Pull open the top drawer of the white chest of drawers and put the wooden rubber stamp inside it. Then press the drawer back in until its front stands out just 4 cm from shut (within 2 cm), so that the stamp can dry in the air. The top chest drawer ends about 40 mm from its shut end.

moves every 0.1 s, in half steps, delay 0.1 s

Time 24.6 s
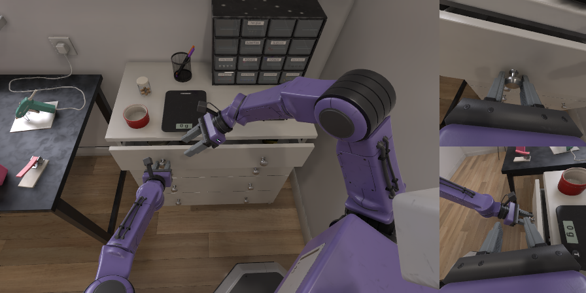C555 R477654355423560480475500597046e555565316 L450703369498552585600499503034e452632249

hold
hold
hold
hold
hold
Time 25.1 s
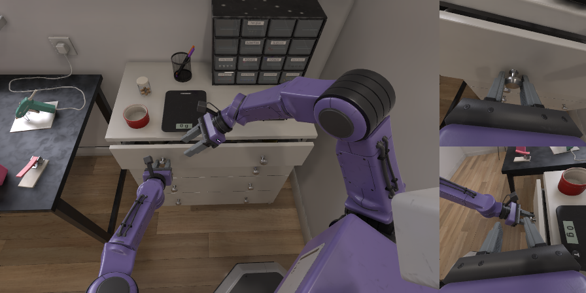C555 R477654356423560480475500597046e555565316 L450703370497552585600499504034e453632251

hold
L501502502500500500500
hold
hold
hold
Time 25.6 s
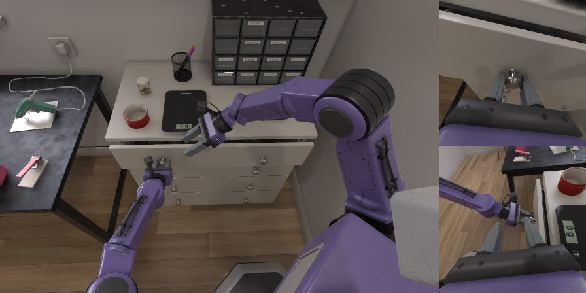C555 R478654356423560480475500597046e555565316 L450703370497552585600499504034e453632250

L500500500
hold
hold
hold
hold
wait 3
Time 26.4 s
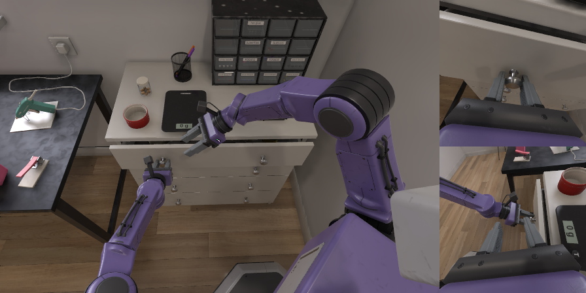C555 R477654356423560480475500597046e555565316 L450703370497552585600499504034e453632250

hold
L500500500500500500526
hold
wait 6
L501498497
L502492492501500502500
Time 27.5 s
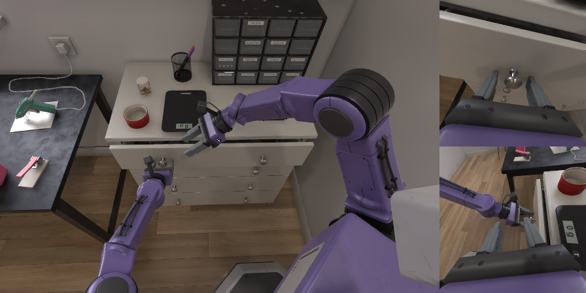C555 R477654356423560480475500597046e555565316 L450703370497552585600499504060e453632250

L500484478501500502505
L502468453
L502454428500500500509
L503444413
L503448413500500500500
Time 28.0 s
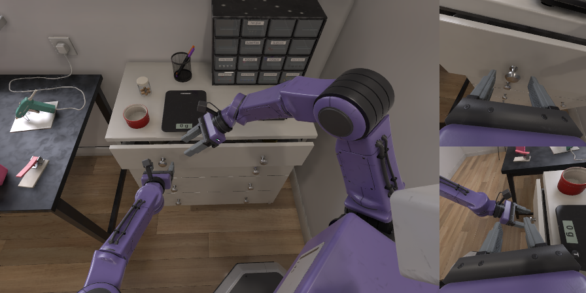C555 R477654356423560480475500597046e555565316 L450698363496551586600500504069e447628244

L503458430
L503472454
L501486477
hold
hold
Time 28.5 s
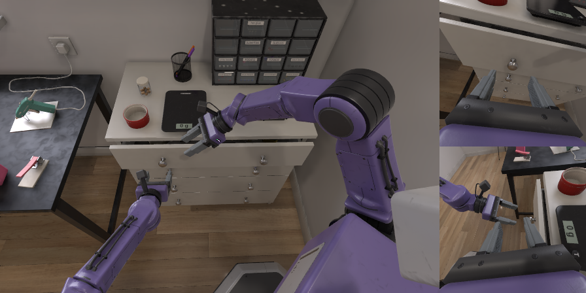C555 R477654356423560480475500597046e555565316 L451690350496551586600500504069e440620231

hold
hold
hold
hold
hold
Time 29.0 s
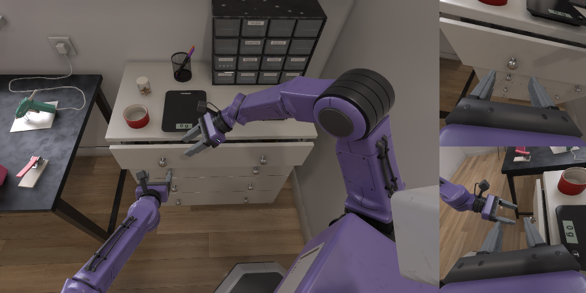C555 R477654356423560480475500597046e555565316 L451690350496551586600500504069e440620231

hold
hold
hold
hold
hold
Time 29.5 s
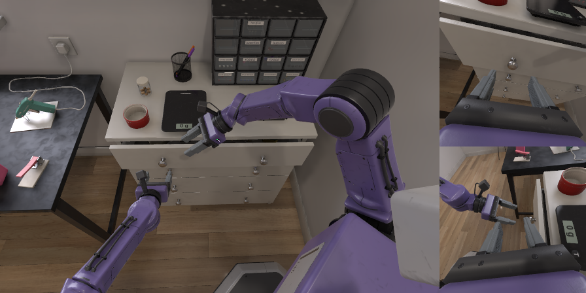C555 R477654356423560480475500597046e555565316 L451690350496551586600500504069e440620231

done
